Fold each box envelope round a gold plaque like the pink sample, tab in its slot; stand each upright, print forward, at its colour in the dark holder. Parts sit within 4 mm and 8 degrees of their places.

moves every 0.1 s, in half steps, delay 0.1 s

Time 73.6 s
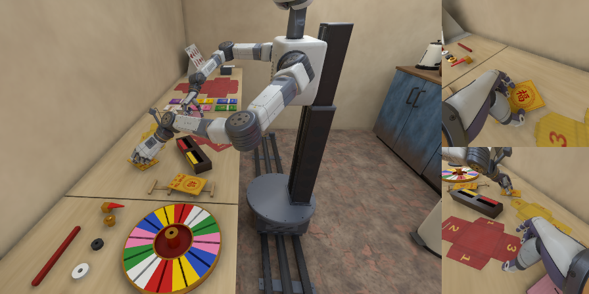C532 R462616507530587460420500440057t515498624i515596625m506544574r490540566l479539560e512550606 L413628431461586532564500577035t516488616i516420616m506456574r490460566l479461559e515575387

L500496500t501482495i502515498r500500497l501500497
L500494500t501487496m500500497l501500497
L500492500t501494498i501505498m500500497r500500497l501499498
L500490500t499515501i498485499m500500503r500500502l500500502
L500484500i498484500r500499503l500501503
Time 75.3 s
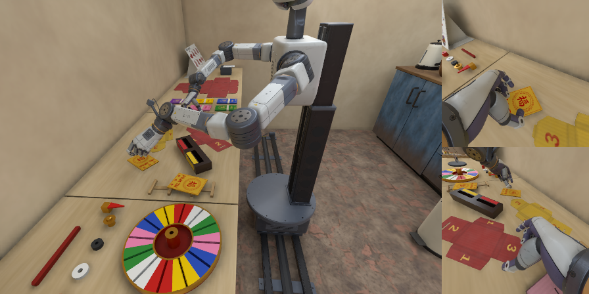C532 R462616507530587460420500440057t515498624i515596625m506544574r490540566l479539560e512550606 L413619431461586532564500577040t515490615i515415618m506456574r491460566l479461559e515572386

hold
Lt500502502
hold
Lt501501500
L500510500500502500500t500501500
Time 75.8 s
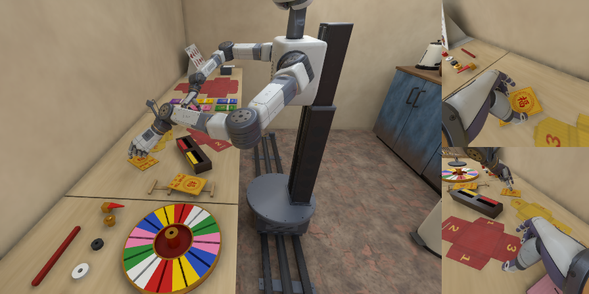C532 R462616507530587460420500440057t515498624i515596625m506544574r490540566l479539560e512550606 L413619430461586532564500577049t515497624i515409625m506456574r491460566l479461559e515572386

L500528500501502498500
L500540500501502498500
L500536500e501506503
L500526500
L499514497
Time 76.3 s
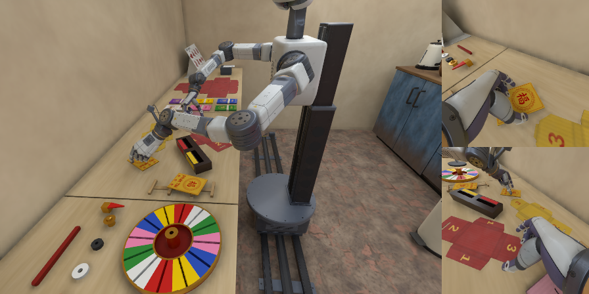C532 R462616507530587460420500440057t515498624i515596625m506544574r490540566l479539560e512550606 L413626431462587533565499576050t515497624i515409625m506456574r491460566l479461559e515574387

L501508498
L500504500
hold
hold
L500502500t500496496i500506492
L500504500t500494493
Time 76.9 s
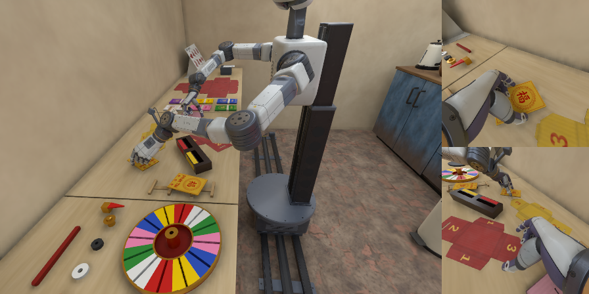C532 R462616507530587460420500440057t515498624i515596625m506544574r490540566l479539560e512550606 L413628430462586533565500576049t515497624i515409625m506456574r491460566l479461559e515574387

L500506500t500495492i500505492
L500504500t500497497i500500501
Lt500486499i501514496m500500499r500500498l500500499
Lt501476497i502524492m500500497r500500497l500500497
Lt502476496i503523490l501500497
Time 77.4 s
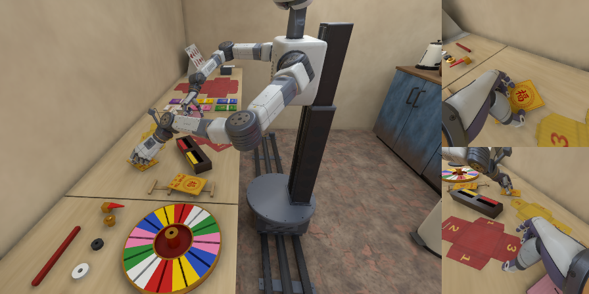C532 R462616507530587460420500440057t515498624i515596625m506544574r490540566l479539560e512550606 L413628430462586533565499576025t515482617i516428615m506456573r491460565l479461558e515575387

L500500500t501487497i501509496m500500497r500500497
L500496500t500513495i499487497m500500502r500500502l500500502
L500494500t498521499i497479505l500500502
L500492500
L500490500m500500502l500500501
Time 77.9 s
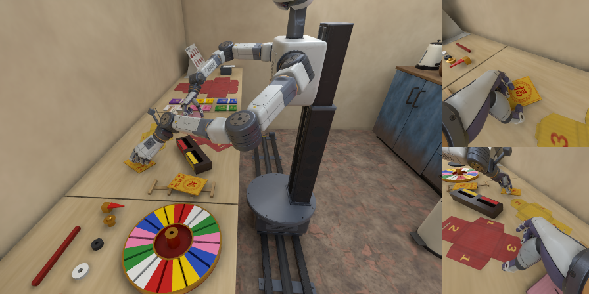C532 R462616507530587460420500440057t515498624i515596625m506544574r490540566l479539560e512550606 L413628430462586533565499576033t515486613i515420614m506456573r491460565l479461558e515574387

L500484500l500500501
L500476500t499501500
L500464500t500501500
L500456500t501500500
L500470500t501500500
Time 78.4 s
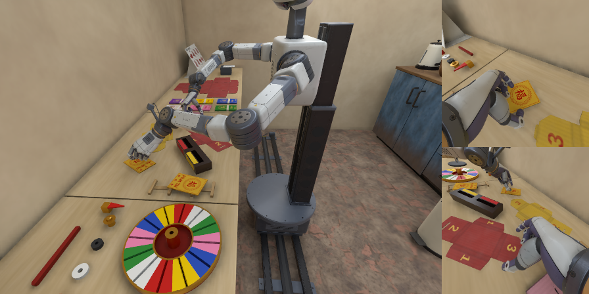C532 R462616507530587460420500440057t515498624i515596625m506544574r490540566l479539560e512550606 L413622430462586533565499576038t515490613i515418615m506456574r491460566l479461559e515573386

L500486500
hold
hold
L500502500
hold
hold
L500502500
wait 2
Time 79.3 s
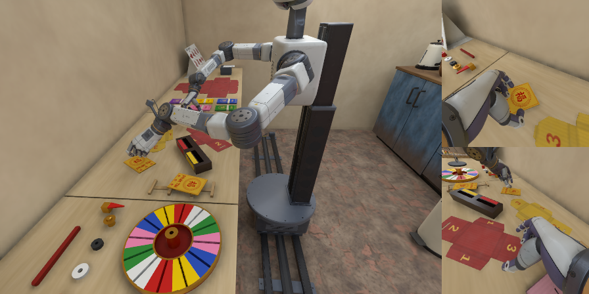C532 R462616507530587460420500440057t515498624i515596625m506544574r490540566l479539560e512550606 L413619430462586533565499576037t515489613i515418615m506456574r491460566l479461559e515572385

hold
L503500499502500504500t500504507i500492510
L507500497505500508500t499507511i500494511
L508500495505498510500t500505509
L508500495505498510500t500503504i500499502
L504500498505498508500t502501501
